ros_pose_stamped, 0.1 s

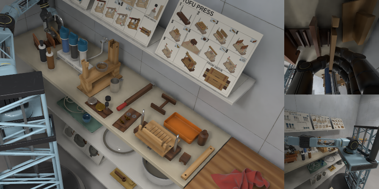R 850 -280 88, -42 -27 -86, 27 -95 17, 4, tips 0 -15 175, 30 12 178, 0 12 178, -30 12 178. Camera -1097 -153 1422, 66 -27 -70, -30 -95 9
pose: {position: {x: 0.8497, y: -0.2796, z: 0.0877}, orientation: {x: 0.959, y: 0.115, z: -0.233, w: 0.115}}
gripper: {position: 0.0042}
thumb: {thumb_x: 0.0000, thumb_y: -0.0155, thumb_z: 0.1752}
index: {index_x: 0.0303, index_y: 0.0122, index_z: 0.1780}
middle: {middle_x: 0.0000, middle_y: 0.0121, middle_z: 0.1779}
ring: {ring_x: -0.0303, ring_y: 0.0119, ring_z: 0.1776}

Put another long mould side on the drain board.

pose: {position: {x: 0.8502, y: -0.2742, z: 0.0927}, orientation: {x: 0.955, y: 0.111, z: -0.234, w: 0.148}}
gripper: {position: 0.0000}
thumb: {thumb_x: 0.0000, thumb_y: 0.0044, thumb_z: 0.1658}
index: {index_x: 0.0303, index_y: 0.0011, index_z: 0.1737}
middle: {middle_x: 0.0000, middle_y: 0.0017, middle_z: 0.1739}
ring: {ring_x: -0.0303, ring_y: 0.0012, ring_z: 0.1729}
